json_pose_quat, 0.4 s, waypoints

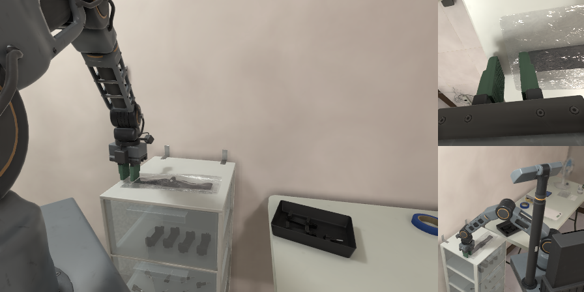R 366 433 139, -3 3 -100, 60 -80 -4, 22. Camera 124 -217 429, 67 69 -28, 72 -69 2
{"arm": {"position": [0.366, 0.433, 0.139], "rotation": [0.017, -0.948, -0.319, 0.008], "gripper": 0.022}}

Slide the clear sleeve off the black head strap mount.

{"arm": {"position": [0.356, 0.445, 0.134], "rotation": [-0.003, -0.949, -0.316, -0.001]}}
